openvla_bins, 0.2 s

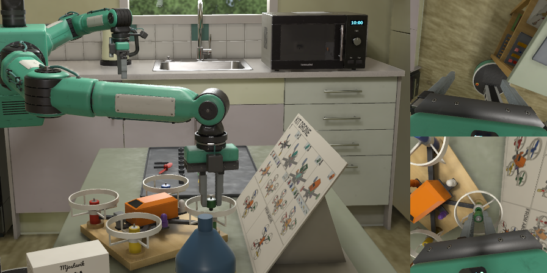R 13 139 1315, 0 97 24, 98 -5 19, 21. L -316 -241 2291, 0 97 24, 25 23 -94, 110. Base. Camera 1341, -1 -97 -24

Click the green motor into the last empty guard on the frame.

128 128 129 128 128 128 18 128 128 128 128 128 128 255 128 128 128
